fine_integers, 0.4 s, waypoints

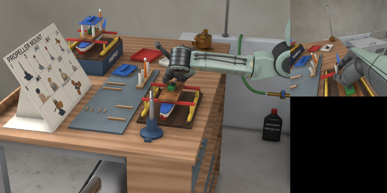R 596 -40 104, 60 -25 -76, -33 -94 5, 3, tips 19 40 149, 22 70 151, 8 54 76, -14 52 68. Base. Camera -31 1499 804, 39 -82 -42, -91 -42 -1
59555,-3952,10433,27694,-4408,10101,277,1947,3995,14853,2200,6968,15054,815,5395,7593,-1354,5155,6753,0,0,0

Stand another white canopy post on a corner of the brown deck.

59566,-3956,10442,27691,-4410,10106,2048,1940,2830,14854,2002,8354,14982,817,5356,8227,-1352,4821,7647,16,0,1
